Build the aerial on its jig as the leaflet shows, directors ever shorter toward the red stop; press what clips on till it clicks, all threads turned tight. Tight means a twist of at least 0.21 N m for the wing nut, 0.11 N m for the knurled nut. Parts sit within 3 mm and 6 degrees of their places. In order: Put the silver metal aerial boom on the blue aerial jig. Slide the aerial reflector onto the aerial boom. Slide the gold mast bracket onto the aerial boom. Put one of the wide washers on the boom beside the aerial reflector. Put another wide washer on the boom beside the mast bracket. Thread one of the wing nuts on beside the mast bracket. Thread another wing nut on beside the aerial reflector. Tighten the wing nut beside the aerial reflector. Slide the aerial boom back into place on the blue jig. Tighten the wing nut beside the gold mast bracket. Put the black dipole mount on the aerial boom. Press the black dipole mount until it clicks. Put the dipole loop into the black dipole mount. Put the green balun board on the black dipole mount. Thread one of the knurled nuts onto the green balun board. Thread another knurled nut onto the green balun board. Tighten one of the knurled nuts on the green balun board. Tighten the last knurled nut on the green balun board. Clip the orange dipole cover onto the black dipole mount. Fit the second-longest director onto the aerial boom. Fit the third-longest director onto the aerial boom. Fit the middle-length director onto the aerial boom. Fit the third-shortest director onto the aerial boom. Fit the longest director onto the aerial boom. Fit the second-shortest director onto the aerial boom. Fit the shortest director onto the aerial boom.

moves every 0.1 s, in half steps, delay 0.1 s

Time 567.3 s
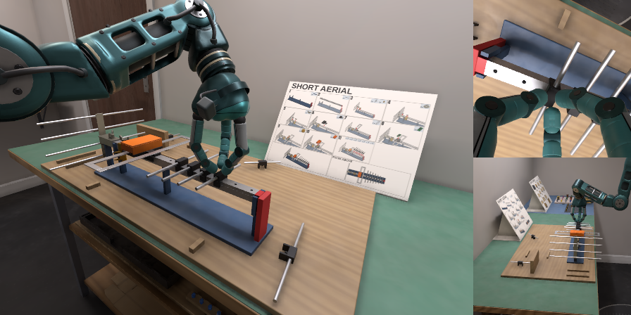C522 R494544348500600500423500564017t500482652i514508652m486508652e436506314

Rt500494501i508504501m493504501
hold
Ri499499500m501499501
R509488499500510500500t500499500i501500500m500500501
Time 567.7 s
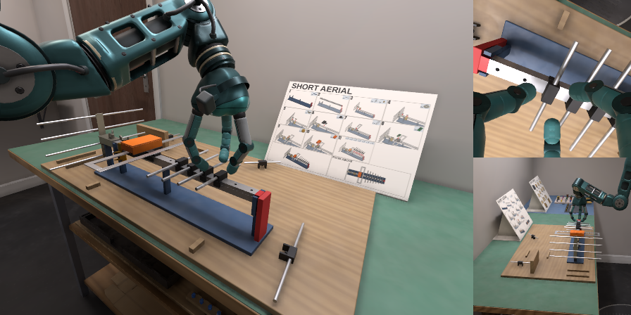C522 R494543348500600500423500564041t500472653i525514653m475514652e437506314

R522470501501530497500m499500500
R547464504506548491500
R578476508511556484500
R597490508515560479500
